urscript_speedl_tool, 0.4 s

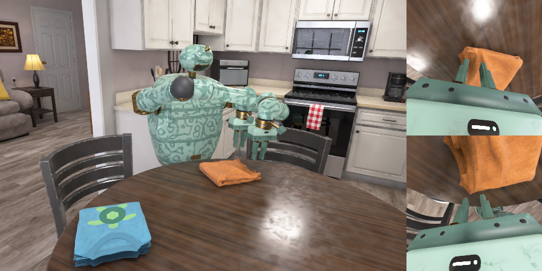R 173 407 1161, -8 100 -4, -91 -8 -41, 26. L 232 405 1020, -8 100 -3, -91 -8 -40, 26. Base. Camera 1419, 1 30 95, 100 -4 0

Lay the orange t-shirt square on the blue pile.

speedl(in_tool([0.002, 0.080, 0.006, 0.10, 0.00, 0.00]), a=5) # right
rq_move(187) # right
speedl(in_tool([-0.005, 0.079, 0.007, 0.10, 0.01, 0.00]), a=5) # left
rq_move(188) # left
set_base([0.000, 0.000, 0.000])
